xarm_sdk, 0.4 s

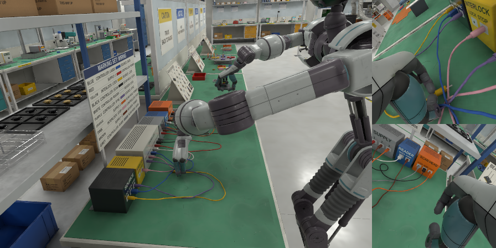R 490 -497 190, 0 0 -100, 99 -17 0, 10, tips 24 36 133, 26 80 135, 9 54 93. L 694 139 0, 0 0 -100, 10 -99 0, 0, tips 25 -46 132, 28 -68 134, 8 -54 86. Base. Camera 508 1109 675, 14 -90 -40, -99 -13 -5
right.set_servo_cartesian([489.6, -497.0, 190.0, -179.8, -0.1, 80.5])
right.set_gripper_position(74)
right.move_thumb(23.9, 36.4, 133.3)
right.move_index(25.9, 79.9, 135.2)
right.move_middle(8.6, 54.5, 92.8)
left.set_servo_cartesian([694.2, 138.8, -0.4, 179.8, 0.2, 5.8])
left.set_gripper_position(0)
left.move_thumb(24.7, -46.1, 132.2)
left.move_index(28.0, -67.8, 134.1)
left.move_middle(8.4, -54.2, 86.1)
base.move(0.0, 0.0, 0.0)

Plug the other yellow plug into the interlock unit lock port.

right.set_servo_cartesian([489.5, -496.8, 190.2, -179.8, -0.1, 80.5])
right.set_gripper_position(75)
right.move_thumb(24.0, 36.5, 133.3)
right.move_index(25.8, 80.3, 135.4)
right.move_middle(8.6, 54.6, 92.4)
left.set_servo_cartesian([665.5, 160.3, 5.4, 180.0, -0.3, 5.8])
left.set_gripper_position(1)
left.move_thumb(24.5, -47.9, 131.6)
left.move_index(28.0, -65.8, 134.1)
left.move_middle(8.3, -54.1, 85.5)
base.move(0.2, 0.0, 0.0)
